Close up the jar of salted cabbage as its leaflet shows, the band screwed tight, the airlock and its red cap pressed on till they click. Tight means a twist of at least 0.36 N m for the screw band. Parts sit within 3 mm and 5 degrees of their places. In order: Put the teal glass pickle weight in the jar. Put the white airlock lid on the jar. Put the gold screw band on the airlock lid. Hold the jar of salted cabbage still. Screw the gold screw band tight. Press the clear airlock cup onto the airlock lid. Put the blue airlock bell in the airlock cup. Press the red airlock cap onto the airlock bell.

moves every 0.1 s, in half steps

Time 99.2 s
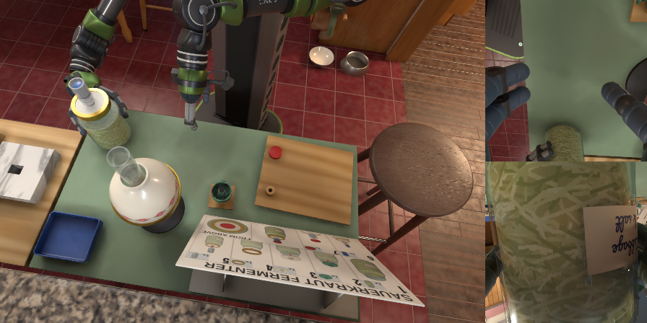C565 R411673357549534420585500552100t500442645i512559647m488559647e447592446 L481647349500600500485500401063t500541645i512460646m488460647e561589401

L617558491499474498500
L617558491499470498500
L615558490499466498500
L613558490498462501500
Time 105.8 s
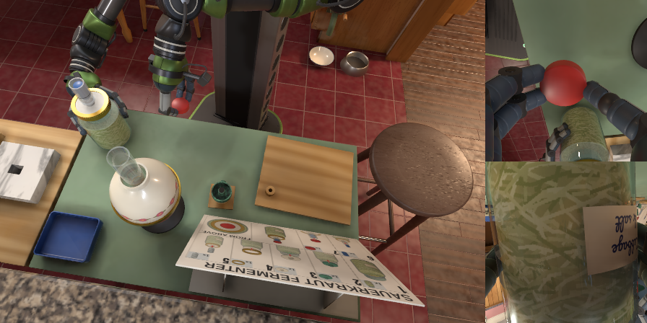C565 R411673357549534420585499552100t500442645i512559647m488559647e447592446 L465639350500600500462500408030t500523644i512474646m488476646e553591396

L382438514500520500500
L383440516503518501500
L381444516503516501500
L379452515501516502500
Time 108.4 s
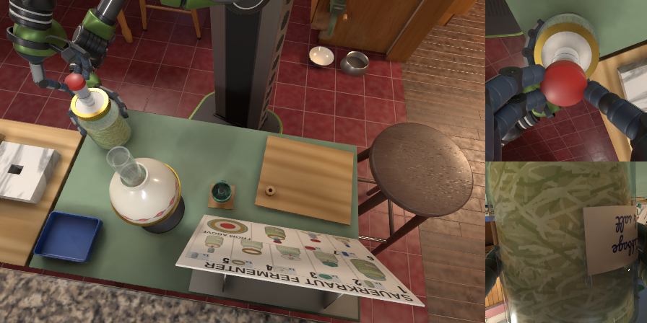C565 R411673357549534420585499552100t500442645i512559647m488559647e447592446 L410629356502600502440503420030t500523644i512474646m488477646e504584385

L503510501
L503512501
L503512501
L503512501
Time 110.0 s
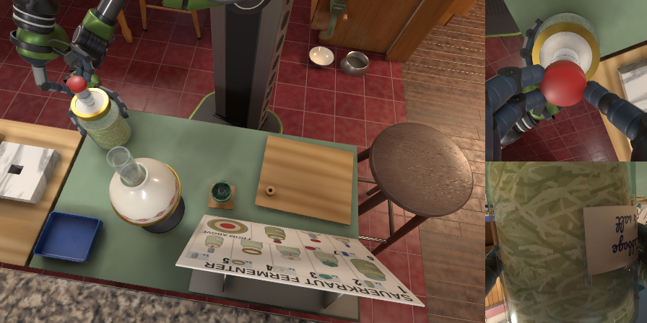C565 R411673357549534420585499552100t500442645i512559647m488559647e447592446 L410631356502600502440503420030t500523644i512474646m488477646e504585385

L504492500
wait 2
Rt500527501i500479501m500480501 L503494501t500481493i500517495m500517495
R501500502t500509501i500493501m500493501 L503496501t500493498i500506499m500506499
R500500504t500499500i500501500m500501500 Lt500501500i500499500m500499500
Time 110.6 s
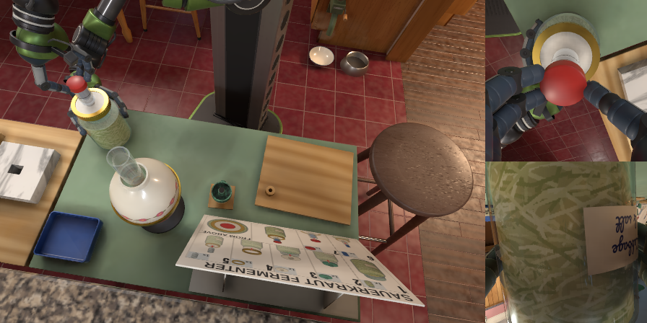C565 R410673357549534420585500552102t500441645i512560646m488560646e447592446 L410631356502600502440503420032t500524644i512473646m488476646e504585385

R499500507t500498500i500502500m500502500 L504494500t500502500i500498500m500498500
R492498516t500497500i500503500m500503500 L503476501t500503500i500497500m500497500
R484498528t500497500i500504500m500504500 L504456500t500503500i500496500m500496500
R473498546t500487500i500511500m500511500 L512444497t500513501i500489500m500487500
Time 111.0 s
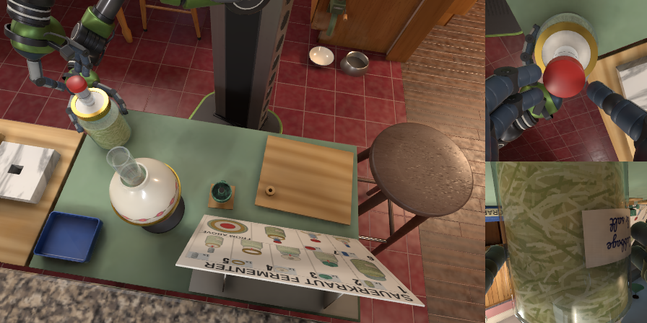C565 R408673360549534420585500552110t500437645i512564646m488564646e447592445 L410626356501600502440503420040t500528644i512470646m488472647e504584385

R466498559t500490501 L527450493500496500500i500491500m500488500
R460498571t500491500i500508500m500508500 L552464485498492501500t500510501m500491500
R457498574 L574478476497490503500
R457498574t500498500 L597488469496486502500t500502500
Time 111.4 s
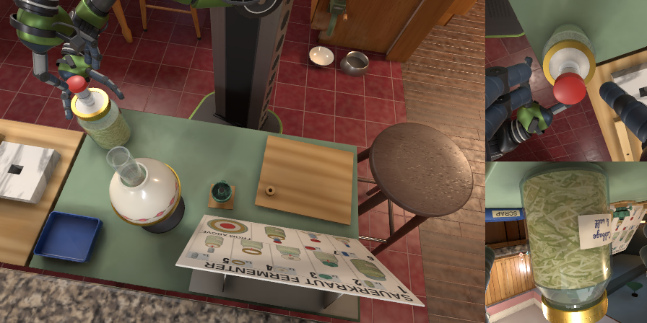C565 R400673372549534420585500552126t500425645i512574646m488574646e446592443 L420620353500600501444501417060t500539646i512462646m488461647e509586385

R460498571 L605492466496484502500
R466498559 L594494470498486501500
R475498545 L571496477500490500500
R486500525 L542498487499494498500
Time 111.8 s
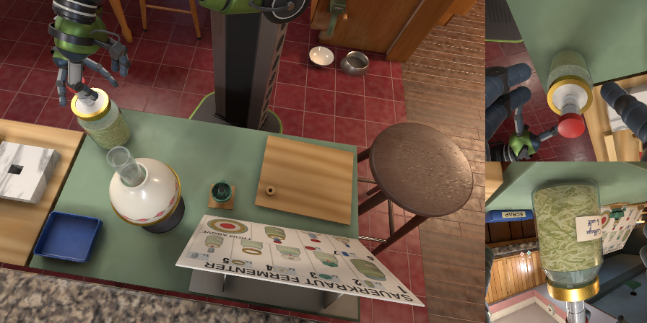C565 R395673382549534420585500552126t500425645i512574646m488574646e442592442 L435619347499600500451500413061t500540645i512462646m488461647e522590386

R494500511 L519500494499496498500
hold
hold
hold
hold
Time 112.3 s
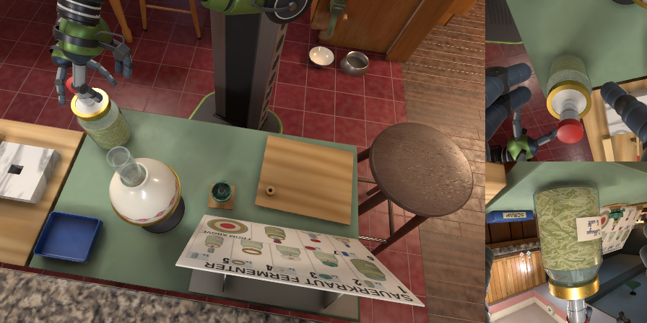C565 R394673383549534420585499552126t500425645i512574646m488574646e441592442 L436619347500600500452500412061t500540645i512462646m488461647e523590387

hold
R504498500 L503498501
R504498500
hold
hold
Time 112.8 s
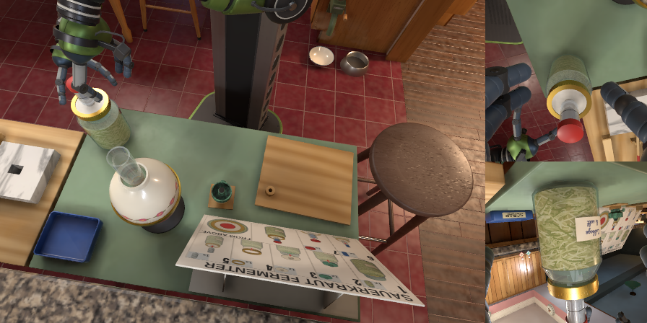C565 R394673383549534420585499552126t500425645i512574646m488574646e442592442 L436619347500600500452500412061t500540645i512462646m488461647e523590387

hold
hold
hold
hold
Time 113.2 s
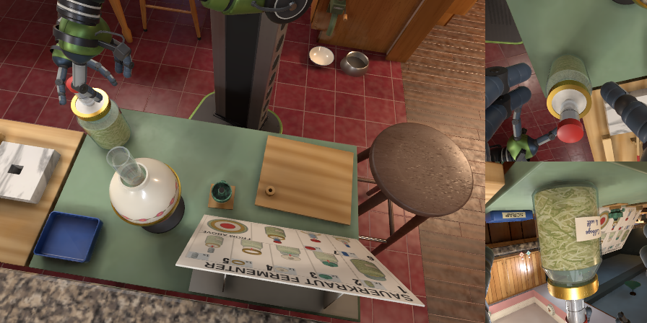C565 R394673383549534420585499552126t500425645i512574646m488574646e442592442 L436619347500600500452500412061t500540645i512462646m488461647e523590387

hold
hold
hold
hold
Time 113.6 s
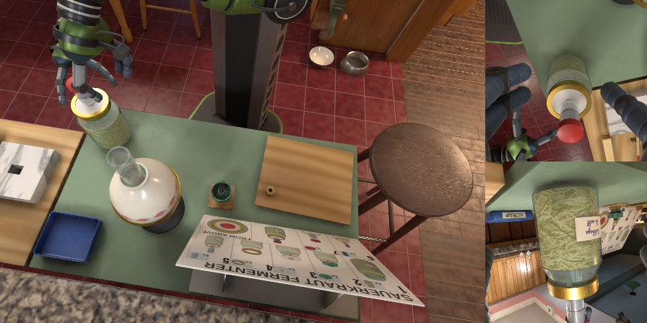C565 R394673383549534420585499552126t500425645i512574646m488574646e442592442 L436619347500600500452500412061t500540645i512462646m488461647e523590387

done
